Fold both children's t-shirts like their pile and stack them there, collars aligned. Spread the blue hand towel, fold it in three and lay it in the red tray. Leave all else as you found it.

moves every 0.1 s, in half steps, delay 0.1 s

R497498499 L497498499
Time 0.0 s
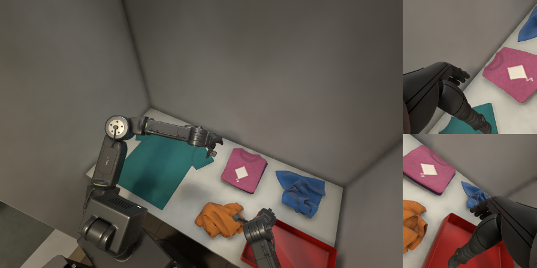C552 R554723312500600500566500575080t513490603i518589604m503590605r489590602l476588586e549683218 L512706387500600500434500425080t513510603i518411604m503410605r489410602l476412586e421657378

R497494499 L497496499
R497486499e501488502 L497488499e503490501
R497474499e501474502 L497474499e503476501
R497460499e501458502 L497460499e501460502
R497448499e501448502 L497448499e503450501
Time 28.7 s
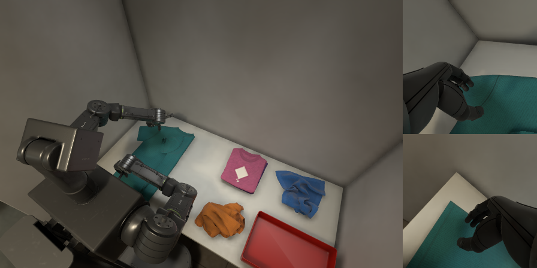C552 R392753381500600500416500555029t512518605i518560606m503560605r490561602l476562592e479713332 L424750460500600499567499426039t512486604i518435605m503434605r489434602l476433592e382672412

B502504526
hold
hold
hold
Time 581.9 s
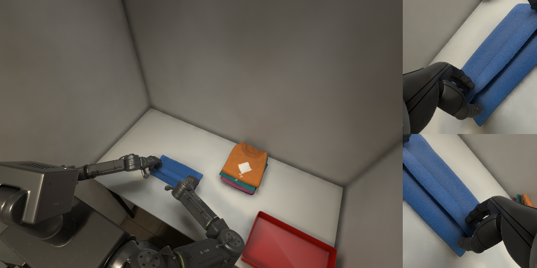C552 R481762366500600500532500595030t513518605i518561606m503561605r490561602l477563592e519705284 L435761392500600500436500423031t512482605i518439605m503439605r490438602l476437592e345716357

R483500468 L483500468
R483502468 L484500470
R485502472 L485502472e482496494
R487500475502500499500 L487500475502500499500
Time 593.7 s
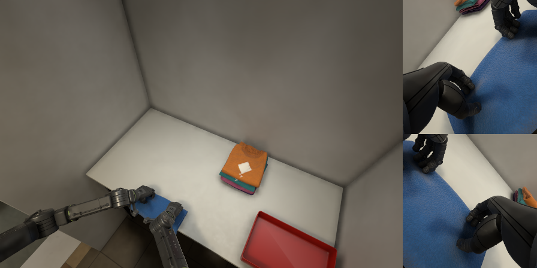C552 R462764333501600503528497596034t513516604i517563605m503562606r490563602l477564592e484702242 L431764351502600502433503426025t512479604i518441605m504442605r490447602l477445592e343718308

R498490497502500499500t500499500 L496490493502500499500t500502500i500499500m500499500r500497500l500498500
R497478495504500500500t500498500i500502500m500503500r500502500l500502500 L496478493505500497500t500504500i500497500m500497500r500493500l500493500
R497468495509500499500 L496468493507500493500t500506500i500495500m500495500r500491500l500490500
R496462493514498496500t500497501i500503500m500502500r500503500l500503500 L495462492510500489500t500504500i500497500r500493500
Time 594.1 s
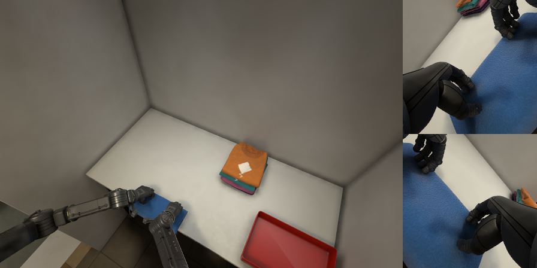C552 R462762333501600504528496596036t513515604i517564606m504565605r490564602l477565592e484702241 L430762350503600504433504426029t512482604i518439605m504440605r490442602l477440592e341718307

R490466485519498493500 L490464485513500487500t500505500i500496500m500495500r500493500l500494500
R487472475524500492500t500497500i500503500m500502500r500504500l500504500 L485470476518500484500r500496500
R481476462530500491500t500497500i500503500m500503500 L479478463523500481500t501505500i500495500m500495500r500495500l500495500
R475478452534498490500 L475480452527502476500t501503500i500497500m500497500l500497500
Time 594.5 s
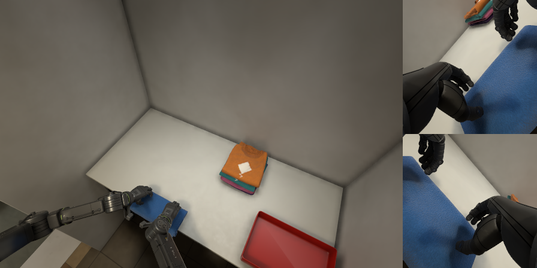C552 R460756331505599515527484595042t512512605i517567606m504567605r490567602l477569592e487702236 L429756348511599512434516427040t512487604i518435605m504434605r490434602l477433592e336719306

R468482442540498489500t500496500i500504500m500504500r500504500l500504500 L471482445530502472500t500505500i500495500m500495500r500495500l500495500
R465486440543498490500i500503500m500502500r500503500l500502500e498536426 L467484440531502471500t500503500i500497500m500498500r500497500l500498500
R466490441543498490500t500495500i500505500m500505500r500505500l501502500 L467488443532502468500t500505500i500495500m500495500r500495500l500496499
R468494445542498488500t500497500i500502500m500503500r500502500l500502499 L469494446533502470500t500502500i500498500m500498500r500498500l500498500
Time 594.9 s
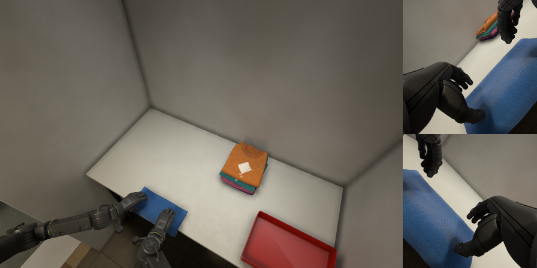C552 R455753322511592538525461589050t512508605i518571606m504570605r490571602l477573592e488708224 L424753339526592529437539432049t512492604i518430605m503430605r490429602l477428592e325724297

R472502451540500489500t500495500i500505500m500505500r500505500l500505498 L472502451531500471500t500506500i500495500m500494500r500495500l501497499e455528413
R474510455540500489500i500503500r500503500l500503499 L477510455531500471500t500502500i500498500m500498500r500498500l500499500
R476522458540500489500t500494500i500505500m500505500r500506500l499506498 L479520459530500469500t500506500i500494500m500494500r500494500l500495498
R477532460542500488500t500497500r500503500 L478532462531500471500t500502500i500498500m500499500r500498500l499496499e501532365
